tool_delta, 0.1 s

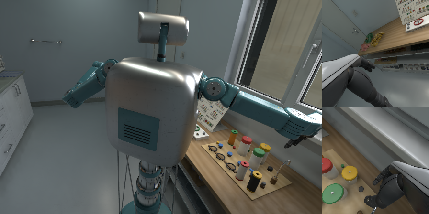R 742 527 730, -43 90 0, 76 37 54, 21, tips 15 20 125, 15 70 126, 6 44 74. L -325 460 1184, 0 100 0, -38 0 -93, 96, tips 15 12 123, 21 -106 124, 4 -106 125. Base. Camera 741, 4 43 90, 100 -8 0

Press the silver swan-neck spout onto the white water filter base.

R467486510491506499494t500502500i500499500m500500501 L500500500500500500500
